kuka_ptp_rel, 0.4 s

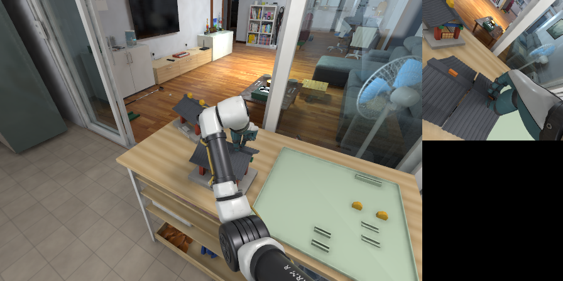R joints 47 -4 84 -31 -100 33, 596 -277 190, 0 -3 -100, 71 -70 2, 11, tips 15 32 124, 23 58 125, 5 57 125, -10 43 56, -22 42 51. Torso joints 354. Base. Camera 94 -27 630, 77 -22 -60, -27 -96 1

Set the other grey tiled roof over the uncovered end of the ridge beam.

PTP_REL {A1 -0.77, A2 -0.10, A3 -0.77, A4 -0.41, A5 1.01, A6 0.28}
GRIP(0.0)
SET_thumb({thumb_x -1.5, thumb_y 0.4, thumb_z -0.1})
